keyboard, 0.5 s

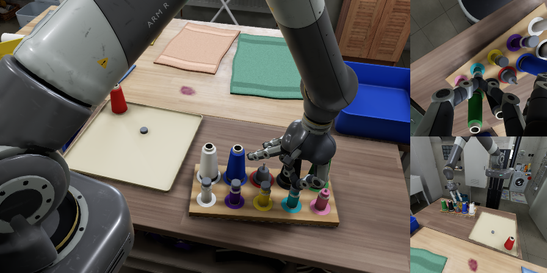R 226 675 576, -3 100 2, -71 -3 71, 0, tips 0 -11 175, 30 122 159, 0 8 178, -30 120 161. Base. Camera 1620, 0 68 73, 100 0 0

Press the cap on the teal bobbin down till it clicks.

> f18 thumb 0 -1 1 index 0 -12 10 middle 0 2 1 ring 0 -11 8
